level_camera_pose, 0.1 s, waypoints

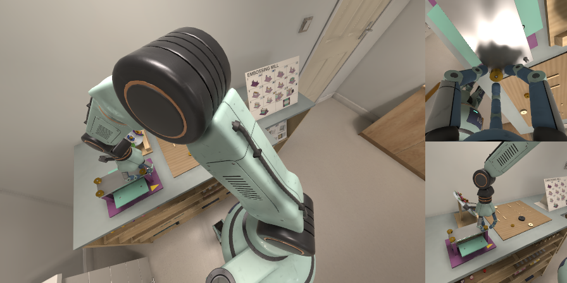R -300 565 239, 0 100 1, 47 -1 88, 36, tips 0 -26 146, 22 13 146, -23 13 147. Base. Camera 691, 0 82 57, 100 0 0
R425641310500600501547499588036t500500500i500500500m500500500 B500500500

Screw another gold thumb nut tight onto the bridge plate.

R425641310499600501480499598036t500499500i500500499
